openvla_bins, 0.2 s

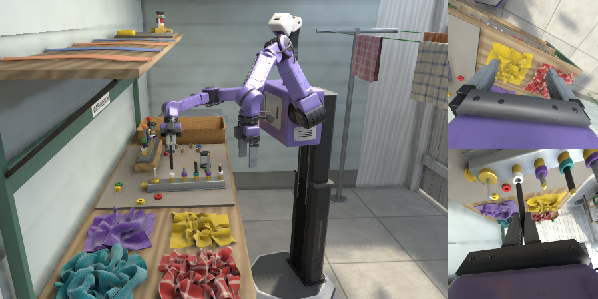R -239 -1 1670, 7 90 -43, 100 -3 9, 11. L 81 30 1283, 0 94 33, 28 32 -90, 94. Base. Camera 749, 0 -94 -33

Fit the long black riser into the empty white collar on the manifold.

128 137 127 127 128 127 0 128 128 128 128 128 128 255 128 128 128
